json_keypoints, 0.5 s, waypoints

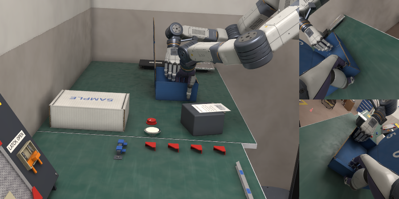R 527 -208 35, 1 -10 -100, -4 99 -10, 24, tips 16 34 122, 21 73 126, 4 74 125, -12 72 122, -27 70 109. L 479 28 25, 1 10 -100, 2 99 10, 8, tips 15 -34 125, 22 -57 127, 4 -57 126, -12 -56 121, -27 -52 109. Camera 615 1524 520, 2 -94 -33, -100 -3 5
{"right": {"points": [525.8, -196.7, 154.4, 527.6, -230.4, 37.2, 525.9, -186.2, 32.8], "thumb": [15.8, 33.8, 122.5], "index": [21.3, 72.6, 125.7], "middle": [3.7, 74.0, 124.6], "ring": [-12.4, 71.7, 121.6], "little": [-27.2, 69.8, 109.4]}, "left": {"points": [478.4, 15.8, 144.1, 479.4, 41.7, 26.1, 478.8, 13.7, 23.3], "thumb": [15.4, -33.7, 124.5], "index": [21.8, -56.8, 127.0], "middle": [3.6, -56.9, 125.7], "ring": [-12.3, -56.5, 121.4], "little": [-27.3, -52.4, 109.4]}}

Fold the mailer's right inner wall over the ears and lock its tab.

{"right": {"points": [526.4, -197.8, 158.2, 527.3, -224.9, 40.4, 526.2, -195.7, 37.4], "thumb": [15.8, 37.7, 121.5], "index": [20.3, 62.5, 123.9], "middle": [3.7, 70.6, 124.5], "ring": [-12.4, 69.9, 121.4], "little": [-27.2, 67.8, 109.4]}, "left": {"points": [479.0, 16.9, 142.8, 479.7, 41.3, 24.6, 479.1, 16.8, 22.1], "thumb": [15.3, -34.7, 124.5], "index": [21.1, -50.7, 124.6], "middle": [3.7, -56.2, 125.5], "ring": [-12.3, -57.1, 121.4], "little": [-27.2, -52.9, 109.3]}}
